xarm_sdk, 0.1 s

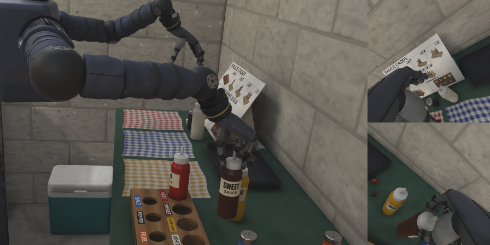R 481 -480 206, 0 0 -100, 99 -15 0, 31, tips 14 22 124, 24 68 125, 5 68 125, -10 43 56, -22 42 51. L 578 143 318, 0 0 -100, -100 0 0, 96, tips 15 12 123, 21 -106 124, 4 -106 125, -13 -107 122, -28 -104 102. Base. Camera 33 -1267 605, 35 88 -33, 94 -34 9
right.set_servo_cartesian([481.5, -479.6, 206.0, -180.0, 0.0, 81.6])
right.set_gripper_position(274)
right.move_thumb(14.4, 22.5, 124.2)
right.move_index(24.2, 68.3, 125.4)
right.move_middle(5.5, 68.4, 125.3)
right.move_ring(-10.4, 42.7, 56.0)
right.move_little(-21.8, 41.8, 51.2)
left.set_servo_cartesian([577.6, 143.0, 317.9, 179.9, 0.0, -89.9])
left.set_gripper_position(850)
left.move_thumb(15.1, 12.0, 123.1)
left.move_index(21.1, -105.7, 124.2)
left.move_middle(4.0, -106.2, 125.3)
left.move_ring(-12.5, -106.9, 121.5)
left.move_little(-28.1, -104.4, 102.2)
base.move(0.0, 0.0, 0.0)

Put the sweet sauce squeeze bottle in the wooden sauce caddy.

right.set_servo_cartesian([469.5, -469.1, 213.8, -179.9, 0.0, 75.6])
right.set_gripper_position(141)
right.move_thumb(17.1, 53.1, 114.3)
right.move_index(22.1, 53.7, 121.4)
right.move_middle(5.3, 53.5, 119.5)
right.move_ring(-10.6, 43.0, 55.8)
right.move_little(-21.3, 41.0, 51.5)
left.set_servo_cartesian([577.2, 143.7, 318.0, 179.9, 0.0, -89.9])
